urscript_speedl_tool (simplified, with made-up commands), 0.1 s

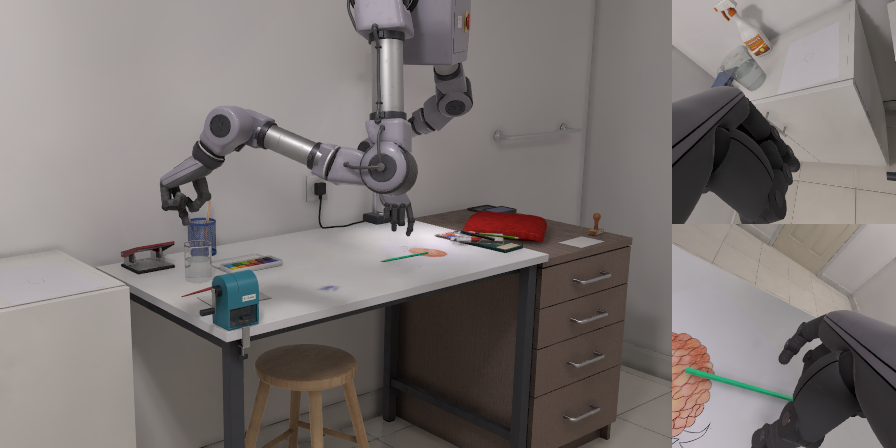R 187 582 2476, 0 100 0, 32 0 -95, 45, tips 15 3 125, 24 84 121, 5 43 74, -11 40 66, -27 37 60. L -299 394 1748, 0 100 0, 96 0 -27, 0, tips 21 -44 80, 20 -47 125, 5 -44 74, -11 -40 67, -27 -38 59. Base. Camera 660, 0 22 97, 100 -1 0

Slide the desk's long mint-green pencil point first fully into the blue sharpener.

right: speedl(in_tool([0.088, 0.026, 0.083, 0.00, 0.00, 0.00]), a=5)
right: rq_move(156)
right: set_thumb([0.000, 0.032, -0.049])
right: set_index([-0.003, -0.043, -0.019])
right: set_middle([0.000, 0.000, 0.000])
right: set_ring([0.000, 0.000, 0.000])
right: set_little([0.000, 0.000, 0.000])
left: speedl(in_tool([0.000, 0.000, 0.000, 0.00, 0.00, 0.00]), a=5)
left: rq_move(255)
left: set_thumb([0.000, 0.000, 0.000])
left: set_index([0.000, 0.000, 0.000])
left: set_middle([0.000, 0.000, 0.000])
left: set_ring([0.000, 0.000, 0.000])
left: set_little([0.000, 0.000, 0.000])
set_base([0.000, 0.000, 0.00])
